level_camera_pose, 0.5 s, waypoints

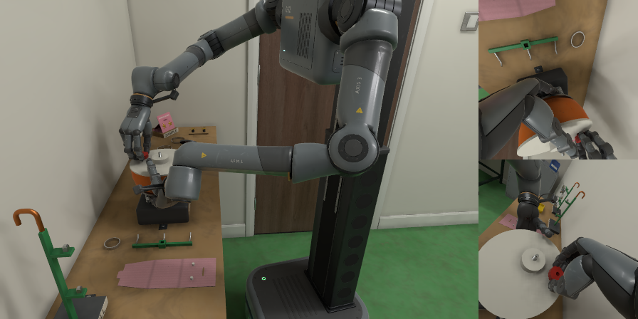R -285 386 820, 0 100 0, -26 0 -97, 25, tips 17 25 123, 25 66 125, 6 66 124, -14 42 57. L -240 434 741, -53 -10 84, 1 -99 -11, 96, tips 17 13 122, 29 -106 123, 6 -107 125, -18 -107 121. Base. Camera 579, 0 44 90, 100 0 0
R429596455500600500474500403025t500500500i500500500m500500500r500500500 L440609435447490584501401489096t500500500i500500500m500500500r500500500 B500500500

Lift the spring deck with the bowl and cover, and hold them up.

R429596455501600500472500404029t500498500i500502500m500502500r500499500 L440608435447490584501401489084t500488502i499510501m500509500r500510500
